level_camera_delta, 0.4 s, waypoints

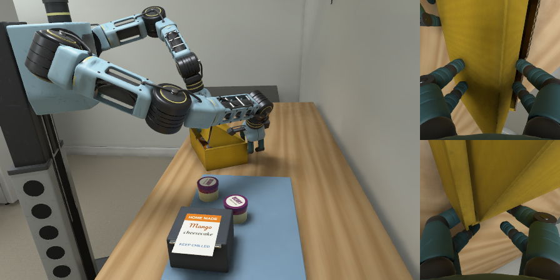R 120 421 953, -4 83 56, -24 -55 80, 29, tips 18 -23 131, 19 23 131, -19 23 131, -19 -23 131. L -28 349 1003, 25 97 7, -93 26 -27, 67, tips 19 41 131, 19 -41 131, -19 -41 131, -19 42 131. Base. Camera 474, -2 38 92, 100 6 0

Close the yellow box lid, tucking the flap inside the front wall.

R499501501500500500499t500501500i500500500m500500500r500499500 L485515496499500502487t500496500i500508500m500508500r500494500 B500500500
